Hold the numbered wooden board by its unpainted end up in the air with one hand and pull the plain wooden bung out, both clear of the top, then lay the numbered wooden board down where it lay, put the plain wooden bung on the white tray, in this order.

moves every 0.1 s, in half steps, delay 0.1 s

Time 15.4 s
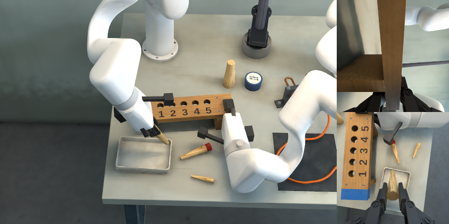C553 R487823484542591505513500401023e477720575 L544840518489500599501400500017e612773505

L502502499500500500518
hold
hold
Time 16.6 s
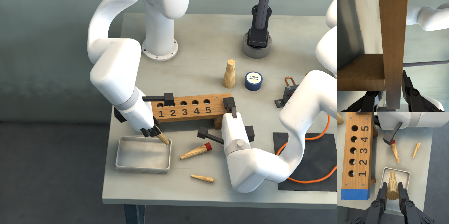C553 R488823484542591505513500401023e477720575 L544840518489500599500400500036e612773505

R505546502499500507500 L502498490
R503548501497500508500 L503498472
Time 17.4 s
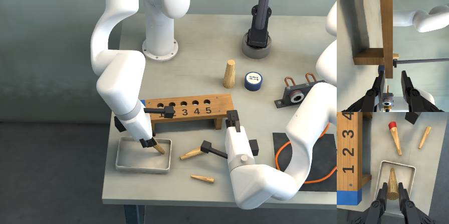C553 R483836483532595504513500401023e473723571 L545836502489500599500400501036e614783501

R449552495497500526500 L503424479
R456558496495500527500 L501440488
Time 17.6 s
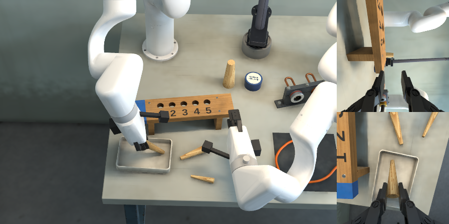C553 R478840482524597504513501401023e472724569 L546829498489501599500400501036e615782501

R465558496496500524500 L502466495
R477550498497500521500 L501486497
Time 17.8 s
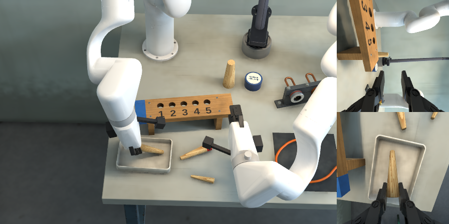C553 R473846482516599502513500401023e470725567 L546822497489501599500400501036e616779501

R488534497498500514500
R497516499
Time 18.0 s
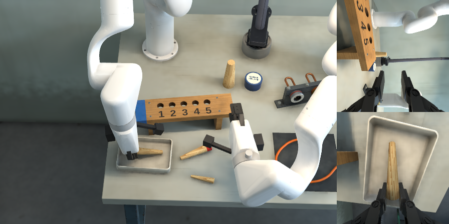C553 R470851482509600502513500401023e470727564 L546820497489500599500400500036e616778501

hold
R500500500499500503500
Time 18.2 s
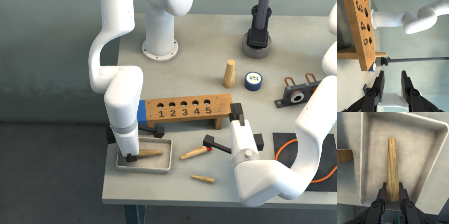C553 R470853481506600501513500401023e470727563 L546820497489500599500400500036e616779501

hold
hold
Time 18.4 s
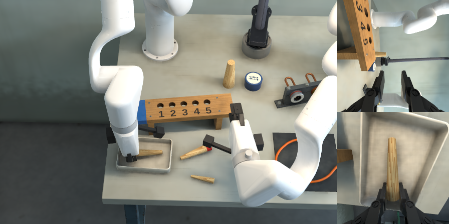C553 R470853481505600501513500401023e470727563 L546820497489500599500400500036e616779501

R498500501500500500517
hold
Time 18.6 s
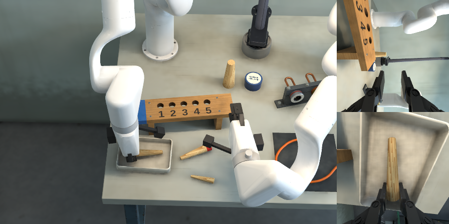C553 R470853481505600501513500401023e470727563 L546820497489500599500400500036e616779500

hold
hold
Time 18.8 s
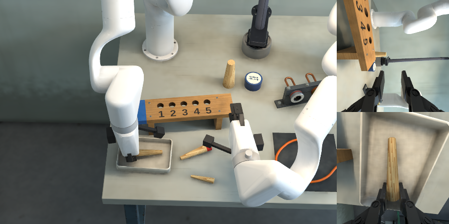C553 R469853482505600501513500401023e470727563 L546820497489500599500400500036e616779500

hold
hold
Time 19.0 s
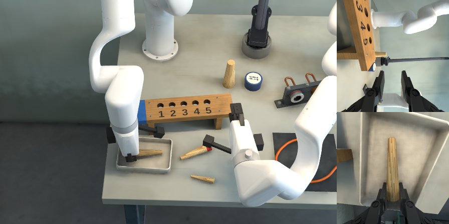C553 R470853482505600501513500401023e470727563 L546820497489500599500400500036e616779501

hold
hold
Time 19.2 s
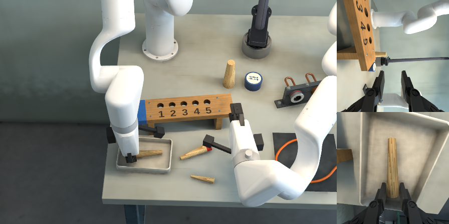C553 R470853482505600501513500401032e470727563 L546820497489500599500400500036e616779501

hold
hold
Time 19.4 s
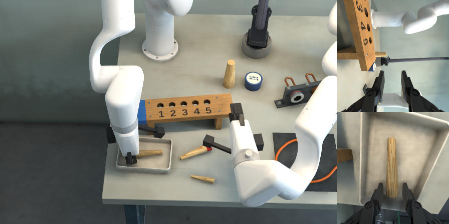C553 R470853482505600501513500401040e470727563 L546820497489500599500400500036e616779501

R500496500
R500478500
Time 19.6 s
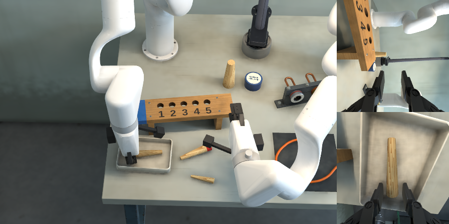C553 R470853482505600501513500401040e470727563 L546820497489500599500400500036e616779501

R499456498
R499428498
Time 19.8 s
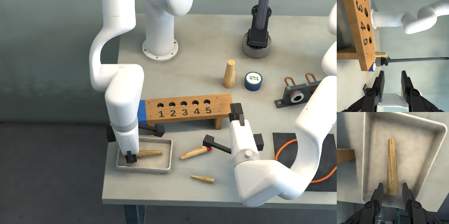C553 R469850482505600501513500401040e471726564 L546820497489500599500400500036e616779501

R498410501
R495396498
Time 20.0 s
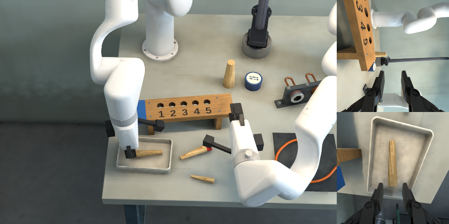C553 R469843482505600500513500401040e473724567 L546820497489500599500400500036e616779500

R496398500
R497420499
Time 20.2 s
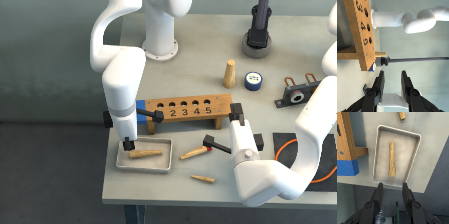C553 R469832481505600500513499401040e478721573 L546820497489500599500400500036e616779500

R499444498
R499474503
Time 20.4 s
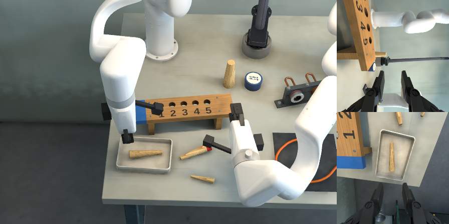C553 R469824481505600500513499401040e482719577 L546820497489500599500400500036e616779500

hold
hold
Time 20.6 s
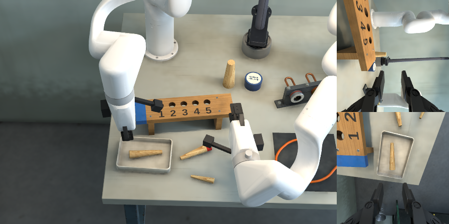C553 R469822481505600500513500401040e483719578 L546820497489500599500400500036e616779500

hold
hold
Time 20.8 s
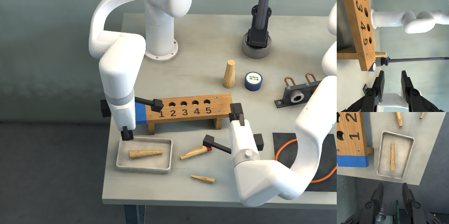C553 R469822482505600501513500401040e483719578 L546820497489500599500400500036e616779501

hold
hold
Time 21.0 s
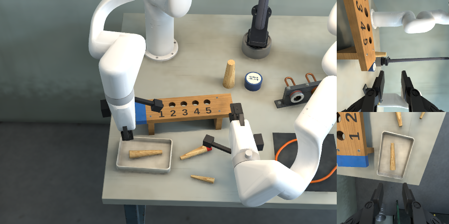C553 R469822482505600501513500401040e483719578 L546820497489500599500400500036e616779501

hold
hold
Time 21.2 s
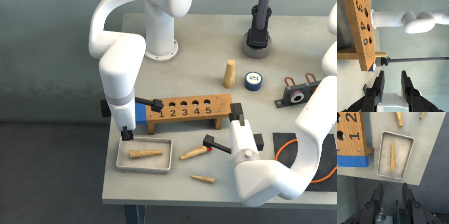C553 R469822481505600501513500401040e483719578 L546820497489500599500400500036e616779501

hold
hold
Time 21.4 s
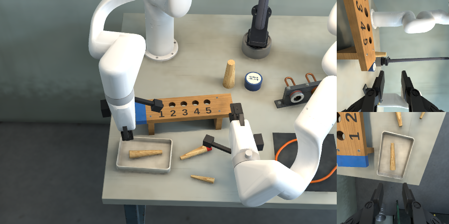C553 R469822481505600501513500401040e483719578 L546820497489500599500400500036e616779501

done
